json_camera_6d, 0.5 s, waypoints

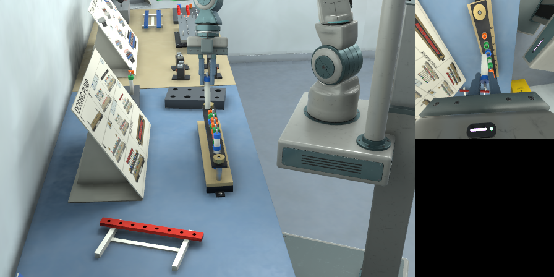R -2 -161 1607, -2 99 11, 100 2 -4, 17. Base. Camera 844, -1 -88 -48
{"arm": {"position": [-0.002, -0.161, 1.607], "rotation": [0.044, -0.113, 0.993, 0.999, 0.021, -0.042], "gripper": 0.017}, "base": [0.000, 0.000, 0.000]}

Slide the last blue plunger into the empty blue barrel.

{"arm": {"position": [0.010, -0.147, 1.599], "rotation": [-0.058, -0.112, 0.992, 0.998, -0.031, 0.055], "gripper": 0.000}, "base": [0.000, 0.000, 0.000]}
